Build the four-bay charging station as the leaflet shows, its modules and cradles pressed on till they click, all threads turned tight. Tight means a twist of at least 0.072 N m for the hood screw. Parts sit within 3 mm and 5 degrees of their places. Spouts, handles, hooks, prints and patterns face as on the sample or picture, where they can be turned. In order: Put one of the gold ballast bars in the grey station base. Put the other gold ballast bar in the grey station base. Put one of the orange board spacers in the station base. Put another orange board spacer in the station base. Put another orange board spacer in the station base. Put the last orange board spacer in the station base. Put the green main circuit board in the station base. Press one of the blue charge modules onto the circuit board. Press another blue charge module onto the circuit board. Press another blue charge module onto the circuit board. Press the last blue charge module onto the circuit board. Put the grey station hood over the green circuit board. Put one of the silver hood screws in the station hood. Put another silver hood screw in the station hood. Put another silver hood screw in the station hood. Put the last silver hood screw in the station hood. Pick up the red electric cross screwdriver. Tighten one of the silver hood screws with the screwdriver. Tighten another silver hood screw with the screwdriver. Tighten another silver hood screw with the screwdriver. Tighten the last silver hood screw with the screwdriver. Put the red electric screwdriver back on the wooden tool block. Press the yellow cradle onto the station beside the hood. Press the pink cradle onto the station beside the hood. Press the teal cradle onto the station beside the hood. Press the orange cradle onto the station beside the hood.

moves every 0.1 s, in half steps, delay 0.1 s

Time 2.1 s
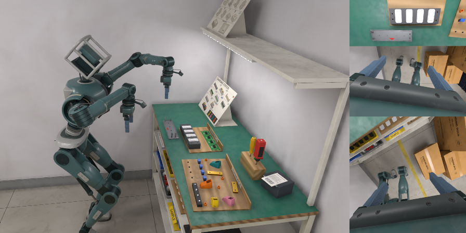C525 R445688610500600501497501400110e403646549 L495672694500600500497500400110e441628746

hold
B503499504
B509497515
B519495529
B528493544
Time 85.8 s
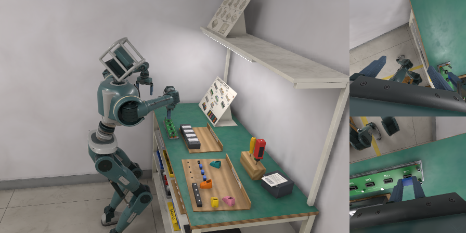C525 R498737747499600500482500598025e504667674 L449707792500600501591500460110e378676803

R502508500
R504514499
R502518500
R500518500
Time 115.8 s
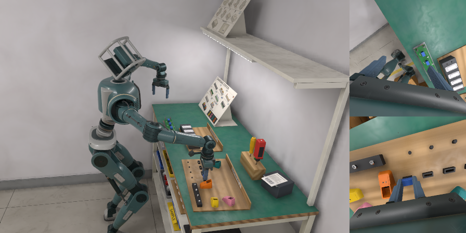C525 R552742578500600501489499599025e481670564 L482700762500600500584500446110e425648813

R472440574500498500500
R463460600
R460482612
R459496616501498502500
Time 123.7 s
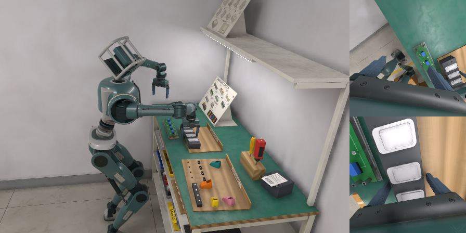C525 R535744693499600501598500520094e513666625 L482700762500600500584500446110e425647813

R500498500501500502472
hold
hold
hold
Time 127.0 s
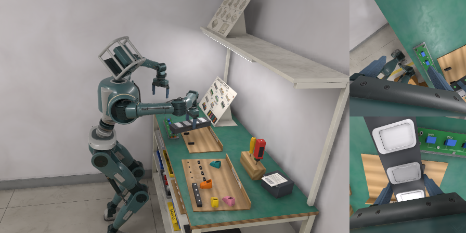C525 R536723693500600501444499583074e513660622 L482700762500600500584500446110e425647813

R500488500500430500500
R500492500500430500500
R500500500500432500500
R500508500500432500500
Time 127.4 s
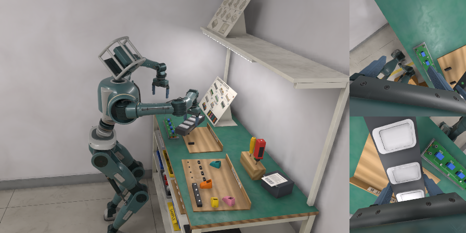C525 R536721693499600501411499545074e513660621 L482700762500600500584500446110e425647813

R500512500500430500500
R500516500500432500500
R500524500500442500500
R500534500500454500500
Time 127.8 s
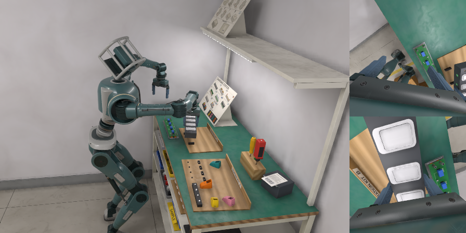C525 R536724693499600501400499498074e513663621 L482700762500600500584500446110e425647813

R500538500500474500500
R498534501
R501520502
R500508500500500500500
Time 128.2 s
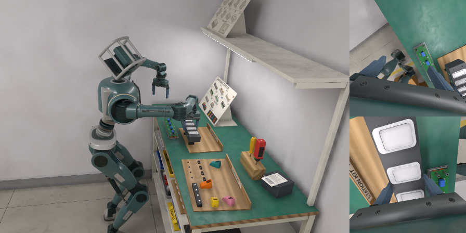C525 R536731693499600501402499482074e513667622 L482700762500600500584500446110e425647813

hold
hold
R483498516
R464498534
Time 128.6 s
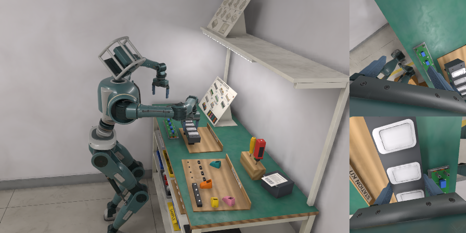C525 R535732693499600501402499482074e513667622 L482700762500600500584500446110e425647813

R444498553
R435498562
R425498570500498500500
R422498573
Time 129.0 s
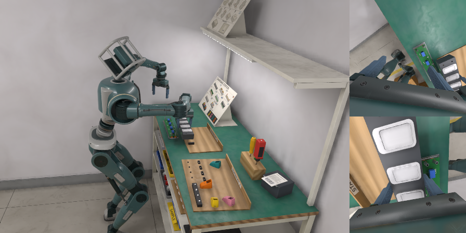C525 R525732702499600501402499482074e514667629 L482700762500600500584500446110e425647813

R426498572e492490568
R430498566e489490567
R441500557e489500557
R454504545
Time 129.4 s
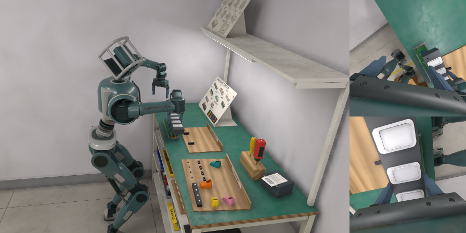C525 R508732718499600500402499481074e512666643 L482700762500600500584500446110e425648813

R469510530
R480512519
R490508508
R497506503
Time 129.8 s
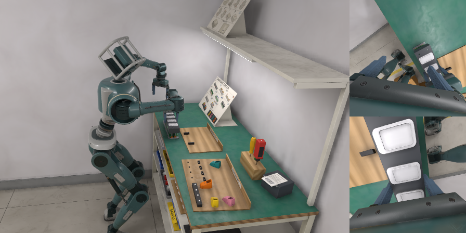C525 R502734724499600500402499481074e510667650 L482700762500600500584500446110e425648813

R500520500
R500536500
R500540500
R500532500
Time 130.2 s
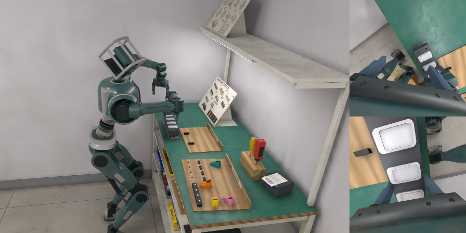C525 R502738724499600500402499481074e510670651 L482700762500600500584500446110e425648813

R499522498
R500516500
R500508500
R500502500
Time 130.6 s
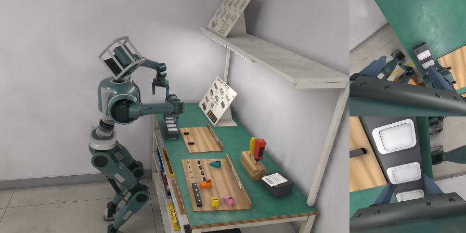C525 R502744724499600500402499481074e510673652 L482700762500600500584500446110e425648813

hold
hold
R498500501500500500512
hold
R500500500
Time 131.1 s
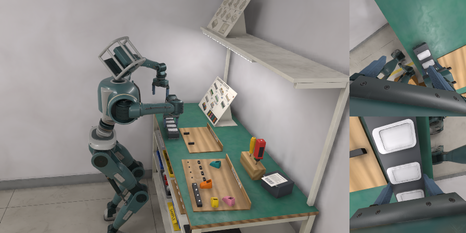C525 R502744724499600500402499481078e510673652 L482700762500600500584500446110e425648813

hold
R502486499
R500460500
R500438500
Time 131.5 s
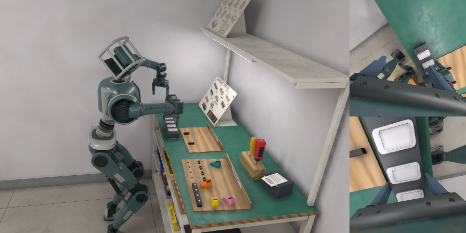C525 R502743724499600500402499481086e510672652 L482700762500600500584500446110e425648813

R500434500
R499448483500498500500
R501474454500494500500
R504488420500490500500
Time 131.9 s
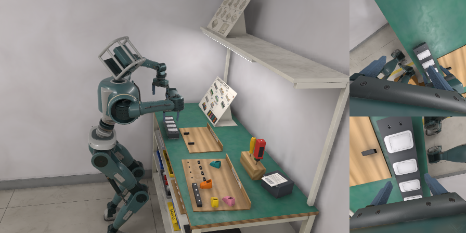C525 R502731723500600500402500481086e510666649 L482700762500600500584500446110e425648813

R505484398500484500500
R503478386498482501500
R501476383498480501500
R503478382498478501500
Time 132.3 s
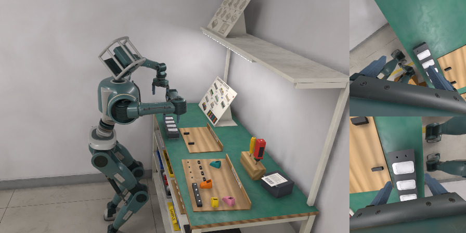C525 R503727704500600501404500471086e513663630 L482700762500600500584500446110e425648813

R503478382501476502500
R503478382499476503500e470486380
R503478382498476501500
R503478382498474501500
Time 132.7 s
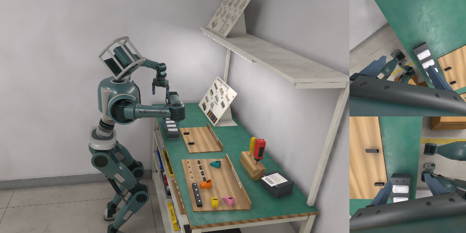C525 R503722679499600501410500456086e509661605 L482700762500600500584500446110e425648813

R503478382498474501500
R505478381498474501500
R502478380500476500500
R502478380500476500500
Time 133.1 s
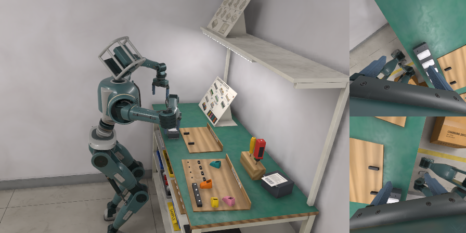C525 R504718655499600501420500440086e497661580 L482700762500600500584500446110e425648813

R505478381498476501500
R506478383498476501500
R503478382498478501500
R502480384498480501500
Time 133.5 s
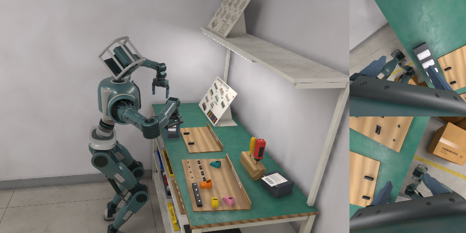C525 R504713631500600501432501427086e476665561 L482700762500600500584500446110e425648813

R505480392498482501500
R505482407498486501500
R505486422498490501500
R503490440499492498500
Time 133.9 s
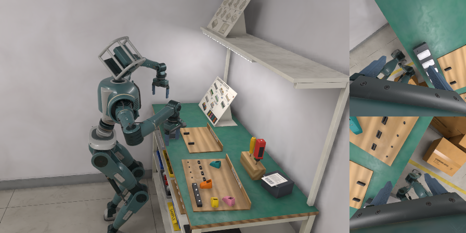C525 R505709609499600501442501419086e457669553 L482700762500600500584500446110e425648813

R502492458
R501494476498498501500
R501498491
hold
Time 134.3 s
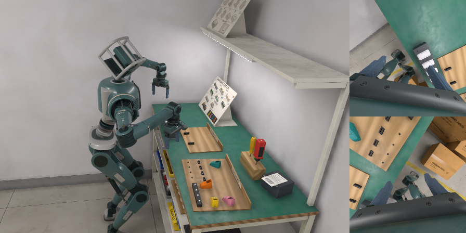C525 R505707599500600501445501416086e451671551 L482700762500600500584500446110e425647813

R500500500500500500500
R500500500
B500500498
B500499492
B501498484
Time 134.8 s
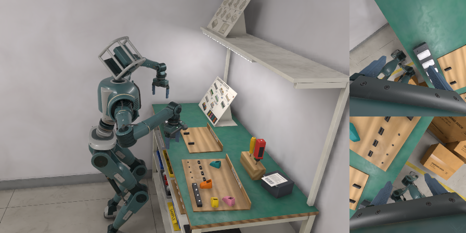C525 R505707599500600501445500416086e451671551 L482700762500600500584500446110e426647813

B502497474
B502496465
B503496457
B503495450
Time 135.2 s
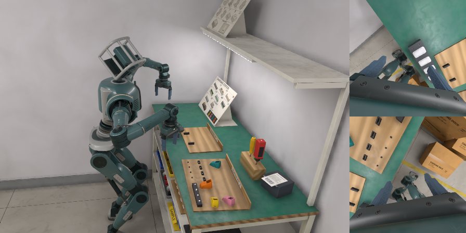C525 R500707592500600501439500420086e442671548 L488700756500600500580500440110e435647810

B503494443
B503493436
B504493430
B505492425
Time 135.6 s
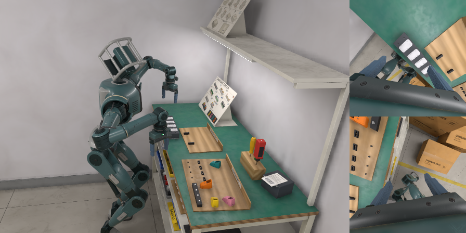C525 R486707577500600501427500431086e422671543 L501700740500600500570500428110e458647803

B505492421
B504491418
B504491416
B505491415
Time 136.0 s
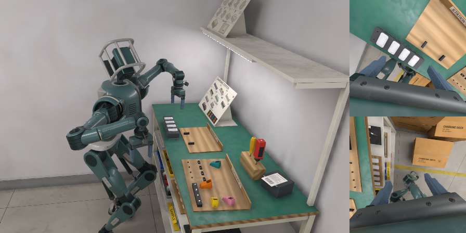C525 R463707559500600501414500450086e393671541 L514700716500600500551500414110e487647786

B505491415
B505491415
B504491417
B504492420
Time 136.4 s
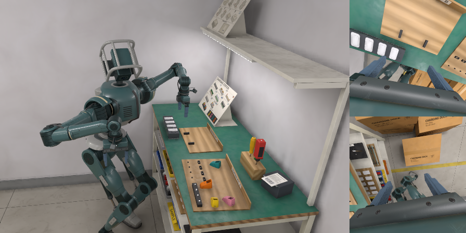C525 R434707547500600501404500472086e361671547 L522700686500600500529500404110e513647761

B504492424
B504493428
B504493434
B504494440
